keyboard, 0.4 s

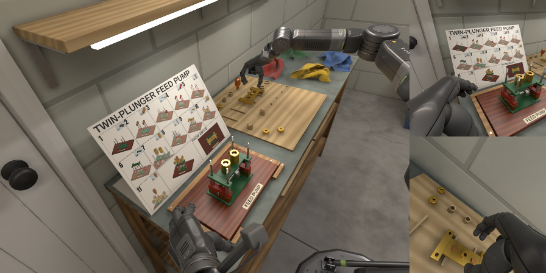R 168 520 941, 0 100 0, -81 0 59, 50, tips 15 14 125, 24 79 125, 7 79 125, -10 41 66, -22 39 59. L -26 457 243, 29 79 54, 73 18 -66, 96, tips 15 12 123, 21 -106 124, 4 -106 125, -13 -107 122, -28 -104 102. Base. Camera 610, -5 65 75, 100 8 0

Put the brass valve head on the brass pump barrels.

R> d1 f21 w3
